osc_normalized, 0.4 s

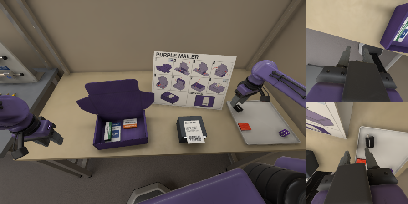R 411 -572 93, -1 1 -100, 7 -100 -1, 47. L 417 303 143, 1 -1 -100, -14 -99 0, 40. Base. Head -16 52. Camera 122 -21 643, 59 -17 -79, -27 -96 0

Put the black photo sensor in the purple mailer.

[0.003, -0.160, -0.016, 0.001, 0.002, 0.010, 0.01, 0.000, 0.000, 0.000, 0.000, 0.000, 0.000, 0.14, 0.000, 0.000, 0.000, 0.000, 0.000]
